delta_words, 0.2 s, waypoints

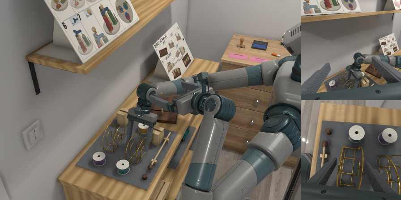R -58 1004 1073, -17 94 -30, -88 0 48, 86. L 67 605 917, -50 32 81, 83 -7 55, 128. Base. Camera 1894, 0 57 82, 100 0 0

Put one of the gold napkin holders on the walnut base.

R right 0 tipaway 0 close 40 L right 0 tipaway 0 B500500500
